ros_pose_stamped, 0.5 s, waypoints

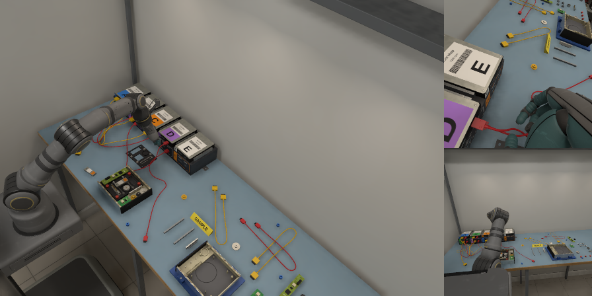R 591 4 143, 40 31 -86, -24 -87 -43, 9, tips 15 24 91, 15 55 92, 5 36 63. Base. Camera -29 -872 1203, 54 44 -72, 71 -70 10
pose: {position: {x: 0.5913, y: 0.0037, z: 0.1434}, orientation: {x: -0.951, y: 0.162, z: -0.177, w: 0.196}}
gripper: {position: 0.0089}
thumb: {thumb_x: 0.0149, thumb_y: 0.0241, thumb_z: 0.0906}
index: {index_x: 0.0147, index_y: 0.0548, index_z: 0.0918}
middle: {middle_x: 0.0048, middle_y: 0.0364, middle_z: 0.0627}
base: {forward: 0.0000, left: 0.0000, turn_left: 0.000}

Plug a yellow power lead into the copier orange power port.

pose: {position: {x: 0.5913, y: 0.0046, z: 0.1434}, orientation: {x: -0.951, y: 0.162, z: -0.177, w: 0.196}}
gripper: {position: 0.0095}
thumb: {thumb_x: 0.0148, thumb_y: 0.0240, thumb_z: 0.0906}
index: {index_x: 0.0146, index_y: 0.0548, index_z: 0.0917}
middle: {middle_x: 0.0047, middle_y: 0.0364, middle_z: 0.0628}
base: {forward: 0.0000, left: -0.0143, turn_left: 0.000}
